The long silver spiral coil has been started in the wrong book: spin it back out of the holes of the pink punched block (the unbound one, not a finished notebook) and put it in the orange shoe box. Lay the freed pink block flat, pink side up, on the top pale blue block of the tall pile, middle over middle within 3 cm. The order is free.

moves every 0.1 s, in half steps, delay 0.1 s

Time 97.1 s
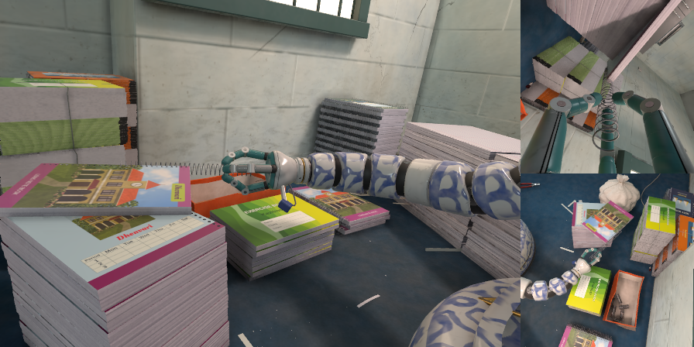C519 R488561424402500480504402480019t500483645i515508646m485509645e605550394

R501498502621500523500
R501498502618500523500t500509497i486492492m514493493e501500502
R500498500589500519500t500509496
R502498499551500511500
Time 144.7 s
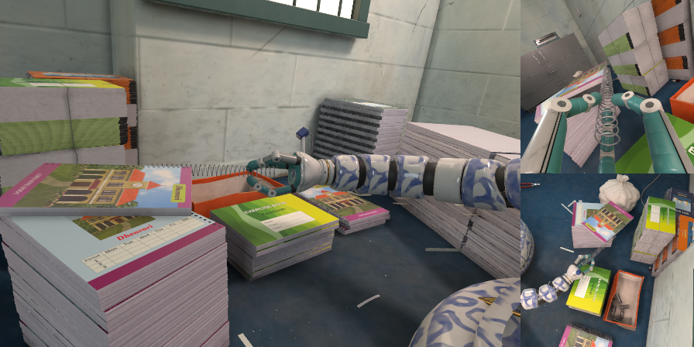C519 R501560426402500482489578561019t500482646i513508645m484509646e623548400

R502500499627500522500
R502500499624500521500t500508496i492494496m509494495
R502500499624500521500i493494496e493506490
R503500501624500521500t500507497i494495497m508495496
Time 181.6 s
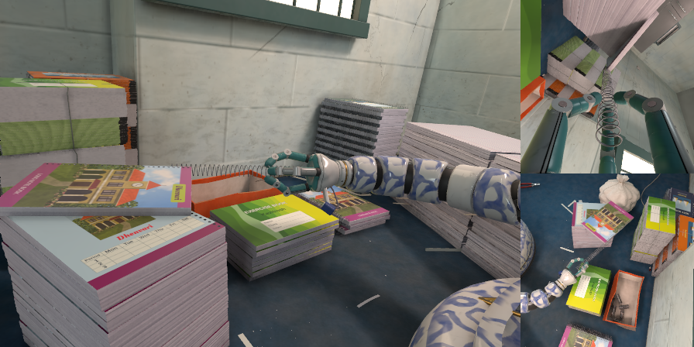C519 R511560427401500483504403478021t500482647i517510646m485510646e627552392

R502500499610500518500m504498498e504498502
R500500500610500518500
R500498500610500518500i496497498e505498504
R500498500588500514500t500505498i494496498m506497498
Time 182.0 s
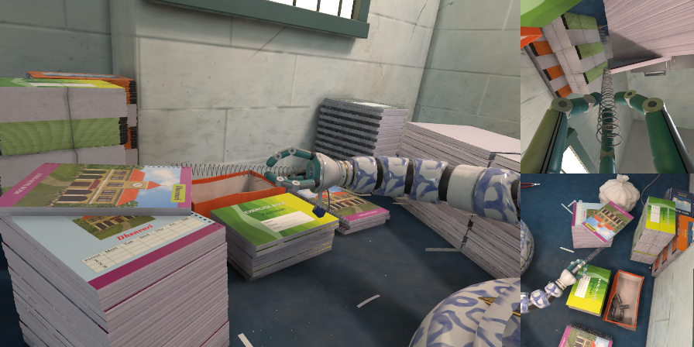C519 R512561427402500483514437424021t500482646i517510646m485509646e627552392

R502498499555500508500t500506497i493495497m507497497
Rt500507497
hold
Rt500506497i493496497
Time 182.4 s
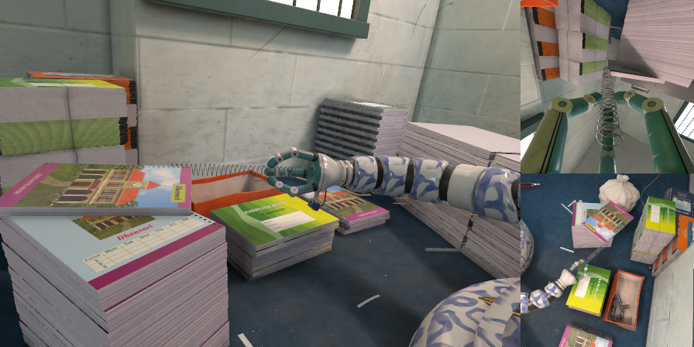C519 R512560427402500483516464408020t500483646i517509646m486509646e627552392

Rt500505498i494497498m506496498
R500502500t500504498i496498498m504497498
R500510500t500501500i499499500m501499500
R499518498t500499500i501500500m499501500
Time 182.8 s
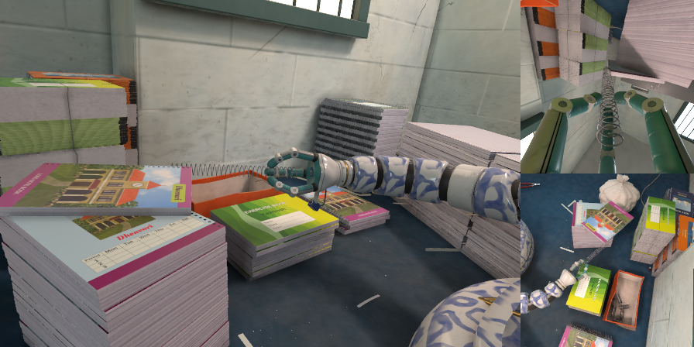C519 R512561427402500483516464408020t500483646i517510646m485509646e627552392

R499524498t500497500i503501500m497502500
R500526500492500498500t500494500i504503500m495503500
R500520500458500492500t500490500i508505500m491505500e503502505
R500510500419500485500t500493500i506504500m493503500e508500509
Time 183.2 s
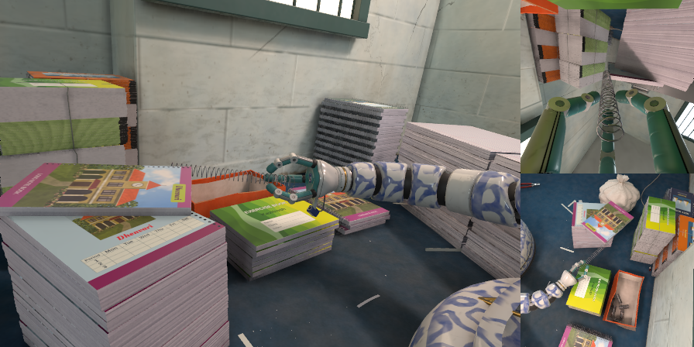C519 R512565427402500483516462409029t500478646i520512646m482512646e626553391

R499502498391500480500t500496500i503502500e512496511
R500498500379500480500
R500498500376500479500
R500498500375500477500e511494512
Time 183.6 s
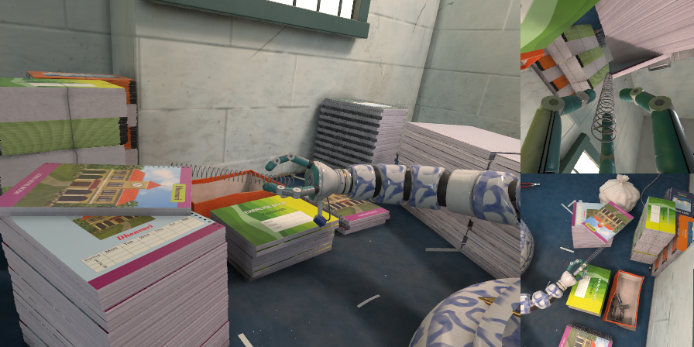C519 R512566427402500483508410456040t500472646i525514646m476514646e627553393

R500498500375500477500
R500498500375500477500
R499498498374500480500e512492514
R499498498374500480500
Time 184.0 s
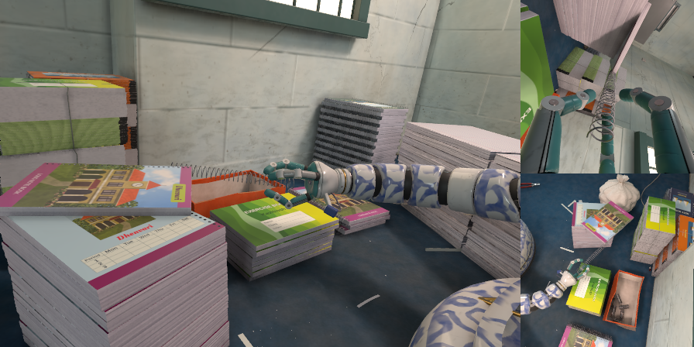C519 R512566427402500483496402519040t500472646i525514646m476514646e629552395

R499498498374500480500
R499498498375500477500
R500498500375500477500e513488518
R500498500375500477500
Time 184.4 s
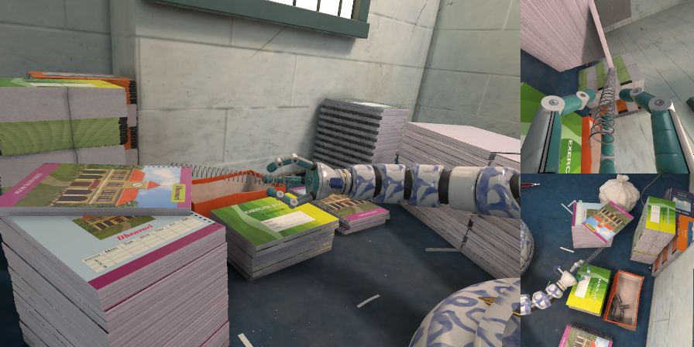C519 R512566427402500483486441580040t500472646i525514646m476514646e630551397

R500498500373500478500
R500500500372500477500
R501500497370500478500e510488518
R501500497368500477500
